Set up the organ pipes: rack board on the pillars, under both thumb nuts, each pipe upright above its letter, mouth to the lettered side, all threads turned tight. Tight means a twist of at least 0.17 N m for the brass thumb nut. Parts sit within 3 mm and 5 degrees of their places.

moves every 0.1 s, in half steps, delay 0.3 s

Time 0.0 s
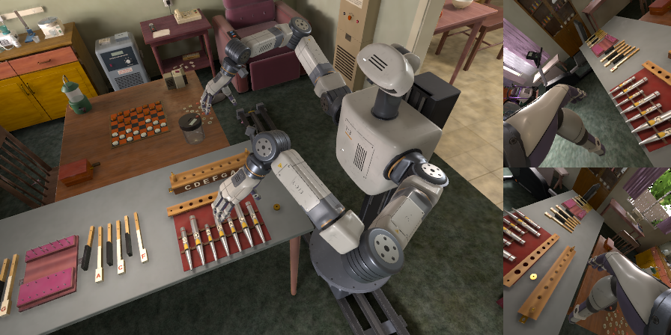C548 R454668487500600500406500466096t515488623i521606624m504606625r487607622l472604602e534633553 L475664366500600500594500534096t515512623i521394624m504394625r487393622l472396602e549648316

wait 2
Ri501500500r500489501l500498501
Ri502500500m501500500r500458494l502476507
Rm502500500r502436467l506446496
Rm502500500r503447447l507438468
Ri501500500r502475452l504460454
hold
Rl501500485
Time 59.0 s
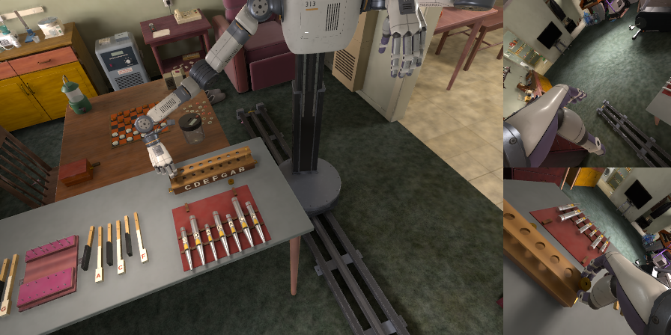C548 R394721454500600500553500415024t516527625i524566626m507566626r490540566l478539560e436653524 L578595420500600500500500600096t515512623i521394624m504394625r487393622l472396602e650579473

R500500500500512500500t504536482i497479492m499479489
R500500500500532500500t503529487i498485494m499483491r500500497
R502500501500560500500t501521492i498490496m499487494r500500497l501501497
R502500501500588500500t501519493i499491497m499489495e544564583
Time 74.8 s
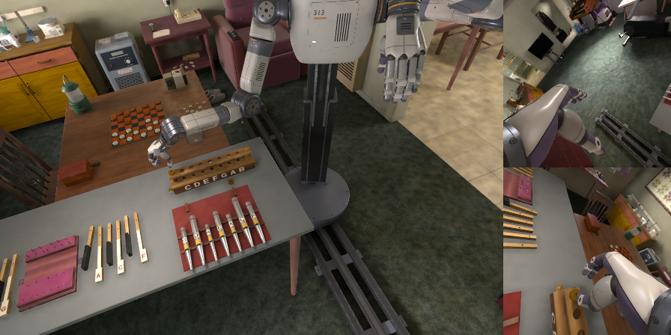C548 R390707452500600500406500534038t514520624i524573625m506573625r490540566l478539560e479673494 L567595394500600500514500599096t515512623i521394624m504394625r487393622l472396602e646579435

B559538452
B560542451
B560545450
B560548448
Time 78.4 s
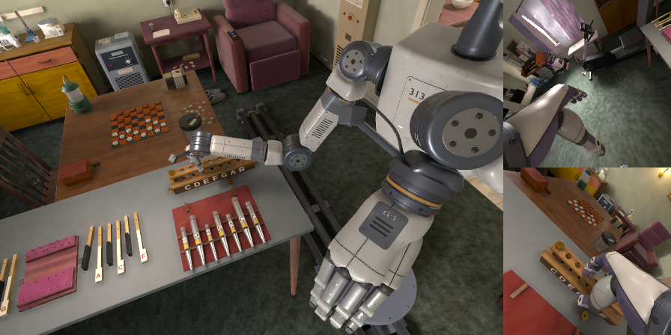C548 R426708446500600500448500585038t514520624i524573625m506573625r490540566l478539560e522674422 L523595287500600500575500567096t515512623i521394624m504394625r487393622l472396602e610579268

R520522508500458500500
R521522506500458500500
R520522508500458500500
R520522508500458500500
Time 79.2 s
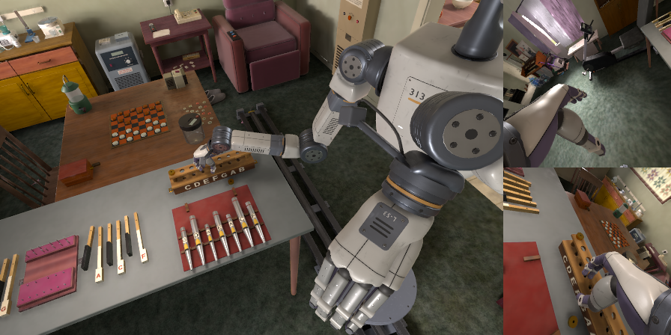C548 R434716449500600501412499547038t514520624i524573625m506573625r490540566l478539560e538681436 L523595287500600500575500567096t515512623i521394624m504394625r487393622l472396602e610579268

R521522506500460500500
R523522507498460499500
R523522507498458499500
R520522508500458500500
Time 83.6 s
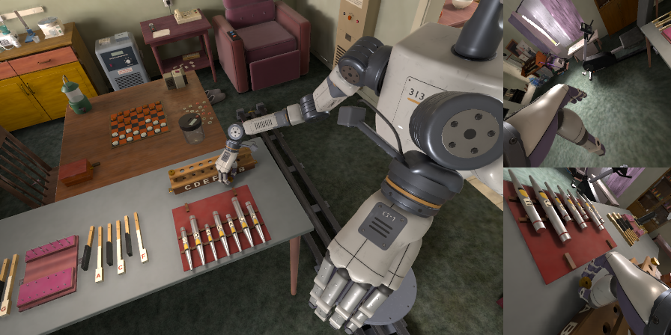C548 R454740456500600500436500423018t516533623i523565625m507566624r490540559l479539554e545669475 L523595287500600500575500567096t515512623i521394624m504394625r487393622l472396602e610579268

R533420548498486499500t502529487i497485495m500485493l500501499
R550456574500480500500t502527489i497486496m500485494r500501499
R560488587500476500500t502525489m500486494r500501499l500501499
R564508593499476497500t502525490i497487496
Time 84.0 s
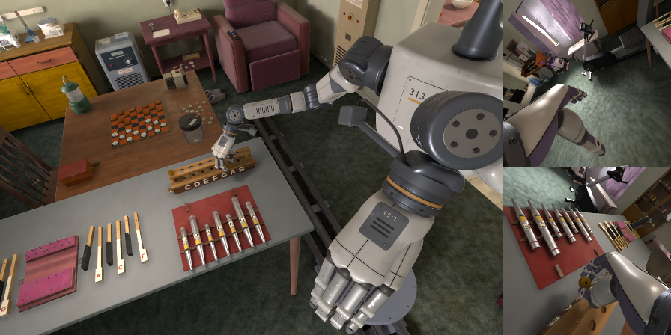C548 R455719457500600500437500423017t516533623i525565625m506566625r490541557l479540552e548663484 L523595287500600500575500567096t515512623i521394624m504394625r487393622l472396602e610579268

R559512584499478497500t502524491m500487495r500501499
R543512565500482500500t502523491i498488496
R527510541500488500500
R514504519m500488495
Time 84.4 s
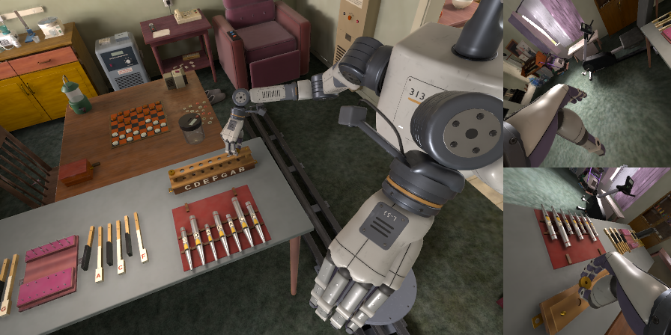C548 R466714473500600500449500414018t516533623i524565625m505566625r490542556l478542551e556658491 L523595287500600500575500567096t515512623i521394624m504394625r487393622l472396602e610579268

R504500506t502525490i497487496m500487495
Rt502526489i497487495m500486494
hold
Rt503527489i498486495
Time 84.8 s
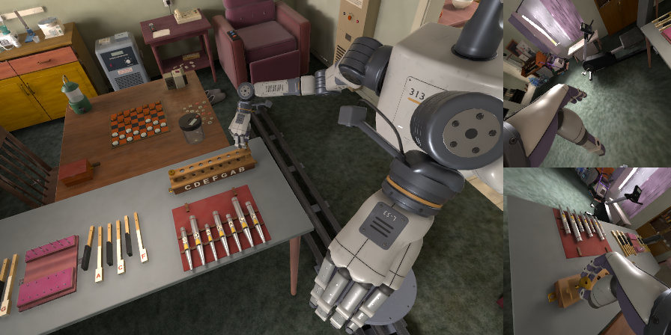C548 R473715483500600499457499410018t515532623i524565625m506566625r490543556l478542551e558656493 L523595287500600500575500567096t515512623i521394624m504394625r487393622l472396602e610579268

R500500500t503529487i498485495m500485493
Rt503530487m500484493
hold
hold
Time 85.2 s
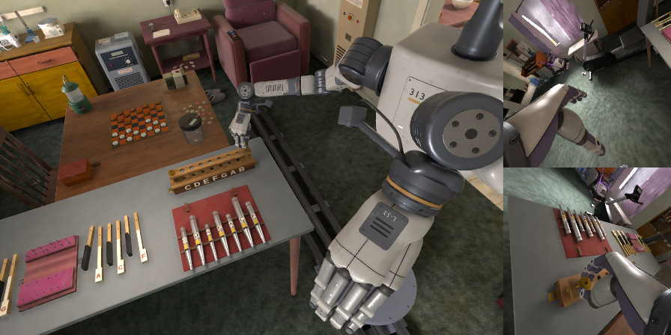C548 R473715483500600499457500410018t515532623i524565625m506566625r490543556l478542551e558655493 L523595287500600500575500567096t515512623i521394624m504394625r487393622l472396602e610579268

R502510501502498501500
R504518501
R504522500
R502518501t503528488m499485494
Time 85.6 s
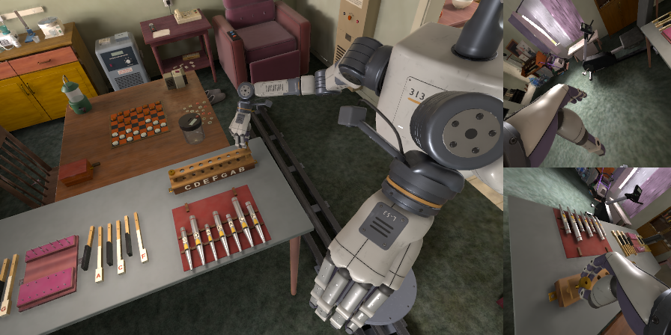C548 R473715483500600499457500410018t515532623i524564625m506566625r490543556l478542551e558655493 L523595287500600500575500567096t515512623i521394624m504394625r487393622l472396602e610579268

R502516501
R502514501
hold
hold
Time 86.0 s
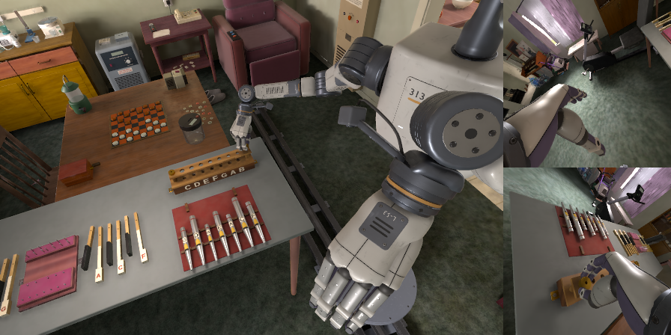C548 R473719483500600500458500409018t515532623i524564625m506566625r490543556l478542551e558657492 L523595287500600500575500567096t515512623i521394624m504394625r487393622l472396602e610579268

hold
hold
R502500501500524500500t504526489i497486495m501486494
R501500498500550500500t504528488m501485493
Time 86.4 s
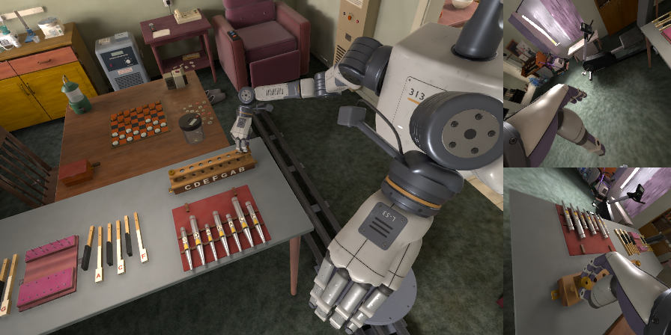C548 R473721483500600500458500409018t515532623i524564625m505566625r490543556l478542551e558657492 L523595287500600500575500567096t515512623i521394624m504394625r487393622l472396602e610579268

R501500498500584500500t503525490i497487495m501487494e575532470
R501500498502604501500t503527489i498486495m500486494
R501500498502618501500t504529488i498485495m500485494e581552433
R499500497499620502500t504531486i498483495m499483493
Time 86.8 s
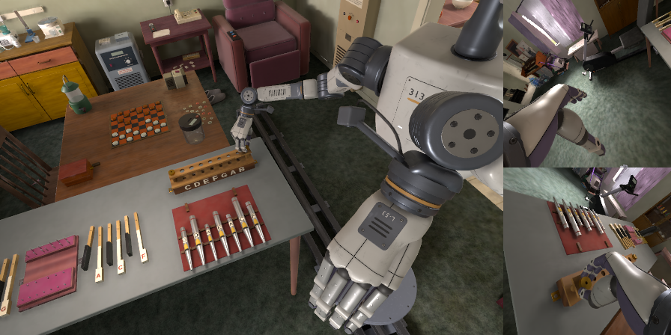C548 R473721483500600500444500417018t515532623i524565625m506566625r490543556l478542551e562659491 L523595287500600500575500567096t515512623i521394624m504394625r487393622l472396602e610579268

R497502497499624502500i497483494e533582369
R495502496501624503500
R494500498502622501500t504530487i496485494m500485493
R494500498500622500500t503529488m501486494
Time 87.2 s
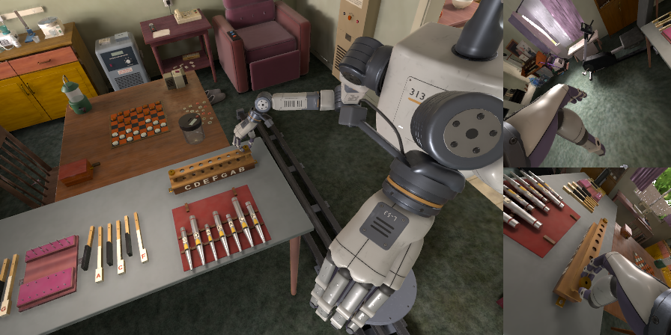C548 R473721482500600500403501477018t515532623i525565625m506566625r490543556l478542551e577668479 L523595287500600500575500567096t515512623i521394624m504394625r487393622l472396602e610579268

R496502500500624500500t503528488i497486495
R496502500500622500500t503527489m501487495
R496502499501624498500i498487496
R496502499501622498500m500487495e378484408
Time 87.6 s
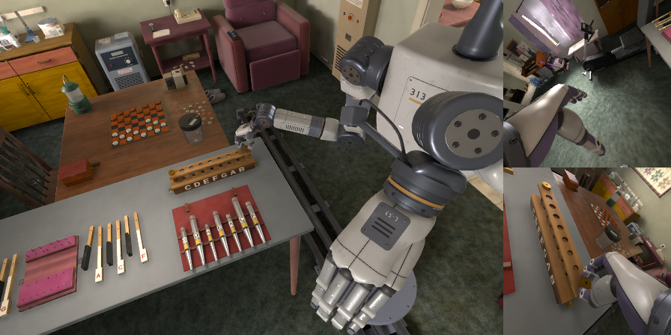C548 R473721482500600500418500557018t516532624i523564625m505565624r490543556l478542551e572683447 L523595287500600500575500567096t515512623i521394624m504394625r487393622l472396602e610579268

R496502500501624498500
R497502501501620498500t501520493i499490497m500490496
R497502501501600498500t500507498i500497499m500497499
R498500499501570498500t500499500i500501500m500501500
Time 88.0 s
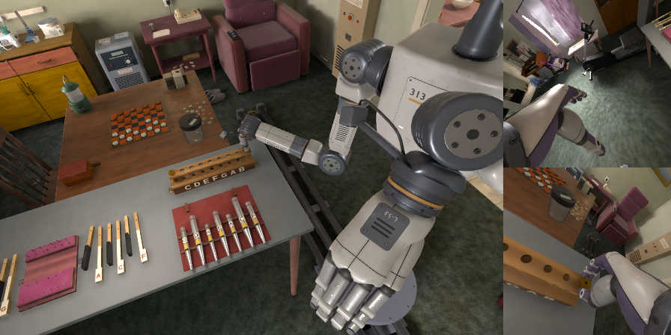C548 R473721482499600499487500599018t516532624i523565625m506566625r490543556l478542551e551684422 L523595287500600500575500567096t515512623i521394624m504394625r487393622l472396602e610579268

R500500500501518498500t500497500i499504500m500503500
R500500500500468500500t501495500i499505500m500504500
R502500501500422500500t500490500i500508500m500507500r500500503l500498504
R503500499500396500500t500492500i501505500m500505500r500499503l500499503e612538528
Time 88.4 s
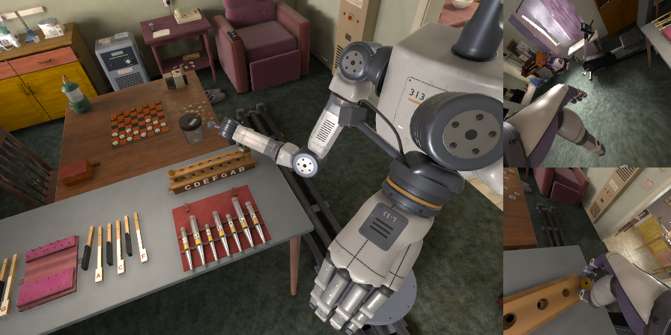C548 R472721482499600500548500587020t515531624i524565625m507566625r490543556l478542551e531677416 L523595287500600500575500567096t515512623i521394624m504394625r487393622l472396602e610579268

R504500500500382500500t499495500i501502500m500502500r500498507l501498506
R502498501500378500500m500499500r500499504
R501498503500378500500l500500503e617514595
R499498502500378500500r500500502l500500502
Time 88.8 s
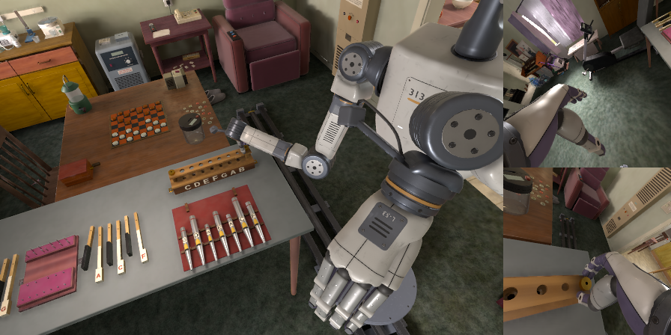C548 R472721482500600500513500599036t516522624i523573625m507573625r490542558l478540553e543682418 L523595287500600500575500567096t515512623i521394624m504394625r487393622l472396602e610579268

R501500503499378502500l500500502
R499498502499378502500r500500502l501499502
R501498503497376501500r500500502
R499498502497376501500
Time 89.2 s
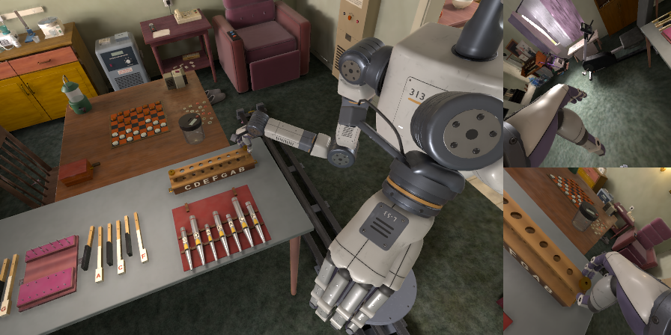C548 R473721482501600501435500576037t515521624i524572625m507572625r490541562l478540557e566685435 L523595287500600500575500567096t515512623i521394624m504394625r487393622l472396602e610579268

R499500502497380501500e493410661
R499500504498380499500r500499501e461416629
R497498503498378499500
R495496502497382501500t500505500i500495500m500495500
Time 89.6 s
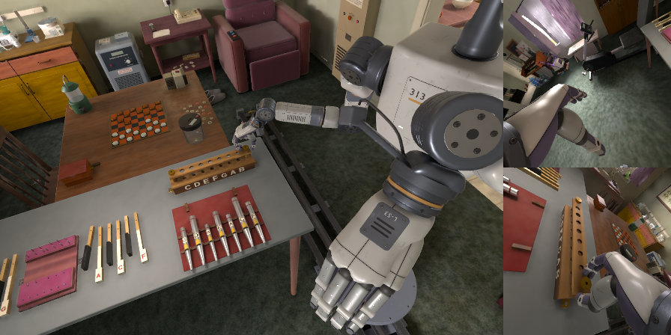C548 R473721482501600501401500513037t515521624i524572625m507572625r490541565l479539559e577674469 L523595287500600500575500567096t515512623i521394624m504394625r487393622l472396602e610579268

R496496500497402501500t500503500i500499500m500499500
R497496501498430499500t501517497i499493499m499492498r500501498l500500499
R500498500498482499500t500503500i500496500m500496500r499500500l500500501
R500498500498532499500t500502501i500497501r500500501
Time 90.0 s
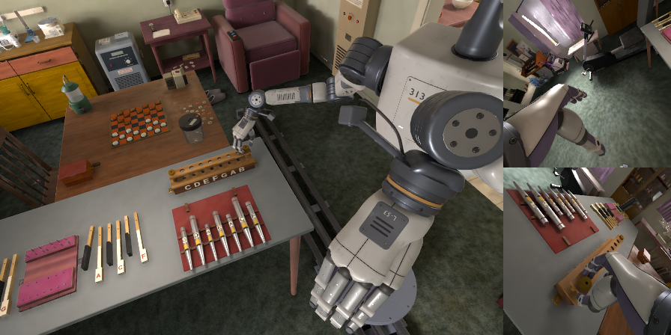C548 R473721482500600501429501429035t515521624i524572625m507572625r490540566l479539559e567660490 L523595287500600500575500567096t515512623i521394624m504394625r487393622l472396602e610579268

R501500498500578500500t500498501i500501501m500501501l500500501e569530474
R503500499500606500500t502517495i499493498m500493497r500500499l500500498
R503502499499616502500t504533486i498485494m499485493r500500497l501500497e583550439
R499500497501616503500t505542479i497478492m499479490e561562412
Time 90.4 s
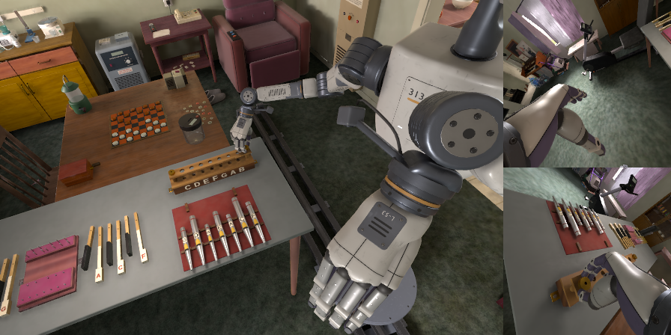C548 R473721483500600500444500417024t515528624i524567625m506566625r490540566l479539560e562658492 L523595287500600500575500567096t515512623i521394624m504394625r487393622l472396602e610579268

R497498497502618501500t505539481i497478492m499479491r500500497l501501497
R497496497502620501500t505538480r500500497e505586349
R497498497501622503500m499481491l501500498
R497498497502624501500t506536482i497481493m499482492r500500497l500500498
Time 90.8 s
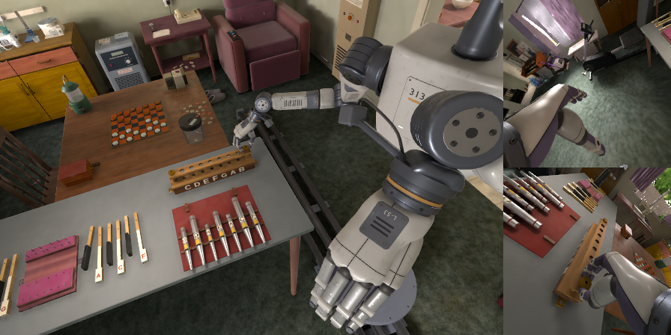C548 R473722482500600500403500477018t515532623i524566625m506564624r490540564l479539557e577667480 L523595287500600500575500567096t515512623i521394624m504394625r487393622l472396602e610579268

R496498499500622500500t505533485i498483494m499484493l500500498
R496498499500622500500t505529488i498484495m499486494r500500497l500500498
R496498499500622500500t505526489i498486495m498487494r500501497l500501498e388504377
R496498499501624498500t504523491i498488496m499488495
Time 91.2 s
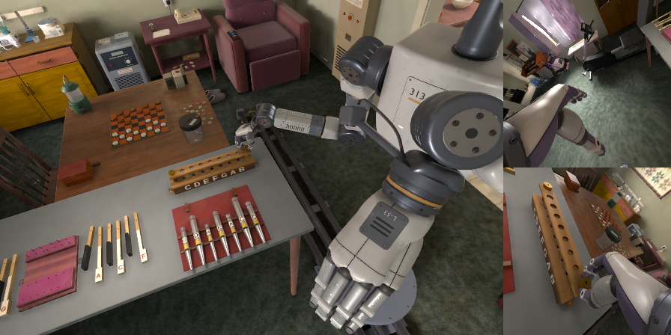C548 R473721482500600500417500556018t514532623i523565625m507564624r490540561l479539555e573682449 L523595287500600500575500567096t515512623i521394624m504394625r487393622l472396602e610579268

R496498500501622498500t504521493i498489497m499490496
R496498500501618498500t502517494i499491497m500492497l500501499e373464456
R496498499501602498500t501507498i499497499m500497499l501500500
R498498499501574498500t500499500i500501500m500501500l500499501
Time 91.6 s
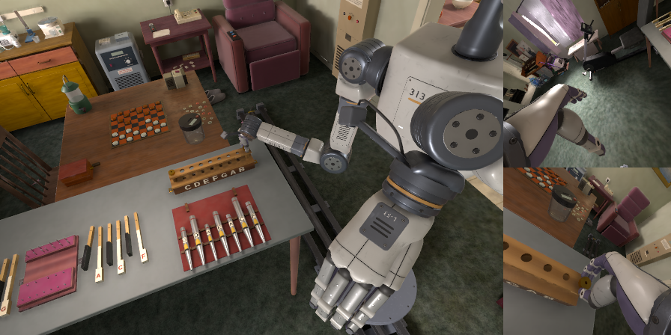C548 R473721482499600499486501599018t515531623i523565625m506564624r490541557l479540552e553684424 L523595287500600500575500567096t515512623i521394624m504394625r487393622l472396602e610579268

R498498499501524498500t500497500i500503500m500503500r500500501l500499501
R500498500501472498500t500496500i500505500m500504500
R500500500501426498500t500491500i500508500m500508500r500499503l500500502
R502500501500398500500t500493500i500505500m500508500r500498503l500500503
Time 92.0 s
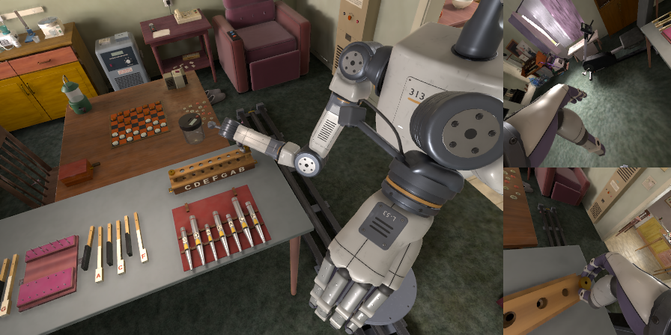C548 R472721482499600500552500586021t515530624i524567625m506565625r490541557l479541552e532678417 L523595287500600500575500567096t515512623i521394624m504394625r487393622l472396602e610579268

R502500501500384500500i500501500m500503500r500500505l500499503e623534547
R504500501500378500500r500500504l500500502
R502500501500376500500l500500502
R502500501500378500500r500500502e609498621
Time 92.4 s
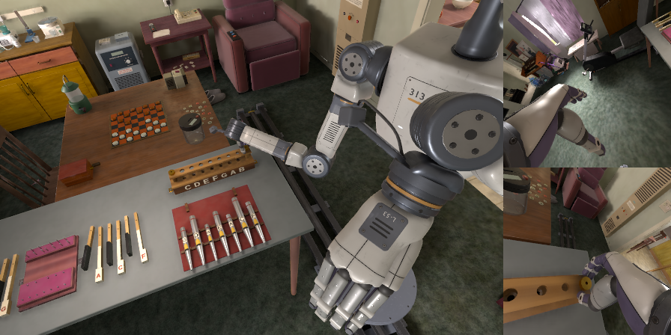C548 R472721482500600501515499599036t515523624i524574625m506573625r491540560l478540554e543682419 L523595287500600500575500567096t515512623i521394624m504394625r487393622l472396602e610579268

R499498502500378500500r500500502l500500502
R501498503498378499500r499500502l501499503
R501498503497380501500
R501500503497382501500
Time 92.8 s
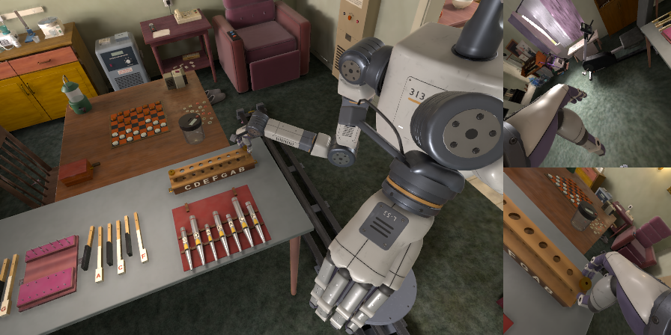C548 R473721482500600501437499578036t515521624i524572625m506573625r491540564l478540557e566685436 L523595287500600500575500567096t515512623i521394624m504394625r487393622l472396602e610579268

R499500504497384501500e496410656
R499500504498386499500
R499500504498384499500e439428594
R497498503498382499500i500498500m500498500
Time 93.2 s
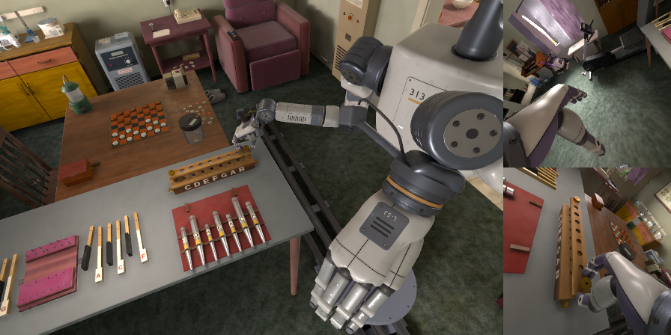C548 R473721482500600502400500506036t515521624i524572625m506573625r490540566l479539559e578674470 L523595287500600500575500567096t515512623i521394624m504394625r487393622l472396602e610579268

R496496500496396500500t500508500i500492500m500492500
R496496500498418499500t501512498i499494499m500495499r500501499l500500499
R497498501498450499500t500504501i500495500m500496500r500501500l500501500
R499498502500478500500t500498501i500496500m500496500l500500501
